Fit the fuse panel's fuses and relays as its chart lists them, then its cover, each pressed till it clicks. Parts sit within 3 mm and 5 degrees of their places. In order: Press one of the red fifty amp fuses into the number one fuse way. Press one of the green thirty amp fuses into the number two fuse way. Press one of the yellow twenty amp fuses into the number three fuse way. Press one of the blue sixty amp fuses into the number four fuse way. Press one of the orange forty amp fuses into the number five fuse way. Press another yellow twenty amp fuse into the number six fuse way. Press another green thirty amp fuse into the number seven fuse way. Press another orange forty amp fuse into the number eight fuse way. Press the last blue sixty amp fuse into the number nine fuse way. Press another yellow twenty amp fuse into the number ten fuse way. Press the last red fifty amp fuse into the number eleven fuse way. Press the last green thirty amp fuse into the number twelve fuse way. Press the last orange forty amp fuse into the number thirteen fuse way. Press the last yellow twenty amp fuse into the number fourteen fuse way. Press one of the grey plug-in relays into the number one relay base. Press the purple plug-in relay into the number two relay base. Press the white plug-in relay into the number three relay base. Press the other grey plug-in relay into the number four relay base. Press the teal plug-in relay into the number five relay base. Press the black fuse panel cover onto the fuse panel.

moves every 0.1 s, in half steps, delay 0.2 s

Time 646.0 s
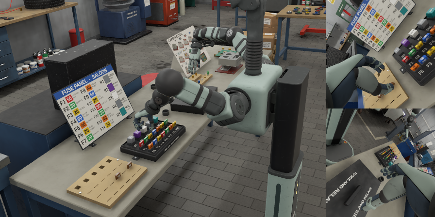C527 R537683736500600500461500408081t513490603i518589604m503590605r489590602e586627699 L470690578499600499587501452041t513488604i520434605m505434605r492466556e501609510

L494486398e529648408
L495488412500500498500
L497492446
hold
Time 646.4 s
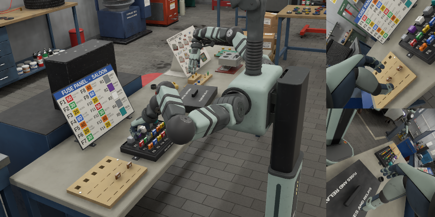C527 R537683736500600500461500408081t513490603i518589604m503590605r489590602e586627699 L468687557499600501587501451041t513488604i520434605m505434605r492466556e507638484

hold
L502498500
hold
R502498494 B500499500
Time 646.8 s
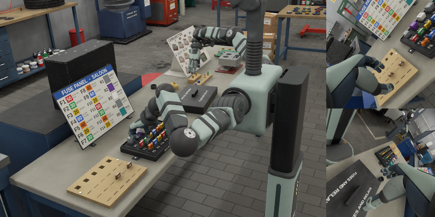C527 R537683736500600500460500408081t513490603i518589604m503590605r489590602e586627699 L468687553500600500587500451041t513488604i520434605m505434605r492466556e509647481

R500498492 B500497500
R497498488 B500495500
R495500486 B500492500
R493500482 B500489500
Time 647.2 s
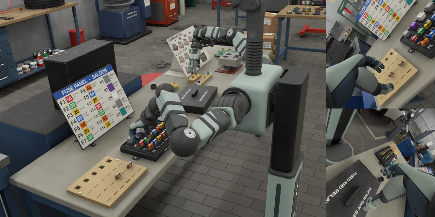C527 R537683735500600500460500408081t513490603i518589604m503590605r489590602e586627699 L468687553500600500587500451041t513488604i520434605m505434605r492466556e510647481

R491500479 B500488500
R489500477 B500487500
R488498473 B500486500
R486498471 B500485500
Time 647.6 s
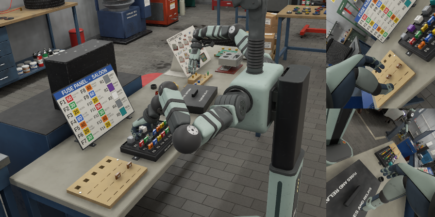C527 R537683735500600500460500408081t513490603i518589604m503590605r489590602e589624702 L471686557500600500587500451041t513488604i520434605m505434605r492466556e512647485

R488500473 B500485500
R488498475 B500486500
R491498477 B500487500
R491498479 B500488500
